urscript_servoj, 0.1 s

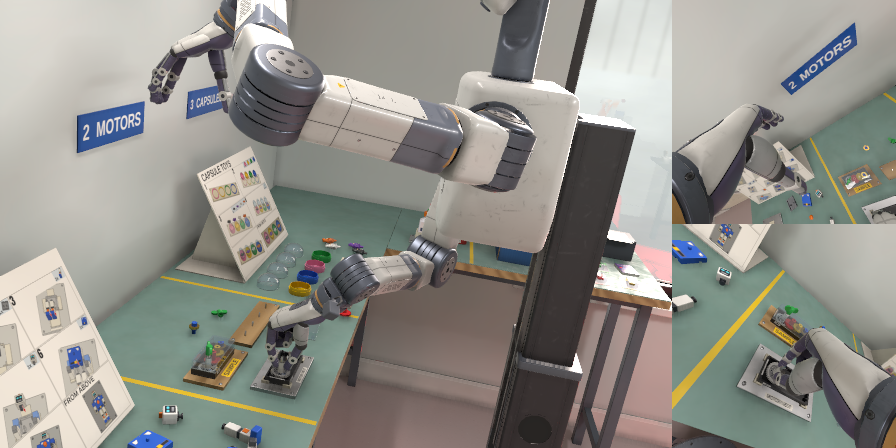R joints 9 0 -66 98 -28 -84 66, 368 99 44, 4 1 -100, 100 -1 4, 1, tips 15 36 124, 16 58 125, 7 45 64, -10 41 58, -22 41 52. L joints 100 37 -71 103 -110 97 -118, 568 126 514, 0 0 -100, -100 0 0, 96, tips 15 12 123, 21 -106 124, 4 -106 125, -13 -107 122, -28 -104 102. Torso joints 808. Camera 133 1205 688, 14 -94 -30, -97 -19 13
servoj([0.1490, 0.0041, -1.1445, 1.7062, -0.4845, -1.4732, 1.1517]) # right
rq_move(254) # right
set_thumb([0.015, 0.036, 0.124]) # right
set_index([0.016, 0.058, 0.125]) # right
set_middle([0.007, 0.045, 0.064]) # right
set_ring([-0.010, 0.041, 0.058]) # right
set_little([-0.022, 0.041, 0.052]) # right
servoj([1.7434, 0.6386, -1.2351, 1.8023, -1.9284, 1.6911, -2.0631]) # left
rq_move(0) # left
set_thumb([0.015, 0.012, 0.123]) # left
set_index([0.021, -0.106, 0.124]) # left
set_middle([0.004, -0.106, 0.125]) # left
set_ring([-0.013, -0.107, 0.122]) # left
set_little([-0.028, -0.104, 0.102]) # left
set_torso([0.808])

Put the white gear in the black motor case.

servoj([0.1456, 0.0052, -1.1456, 1.6836, -0.4893, -1.4510, 1.1648]) # right
rq_move(255) # right
set_thumb([0.016, 0.043, 0.122]) # right
set_index([0.017, 0.052, 0.123]) # right
set_ring([-0.010, 0.042, 0.057]) # right
set_little([-0.021, 0.040, 0.053]) # right
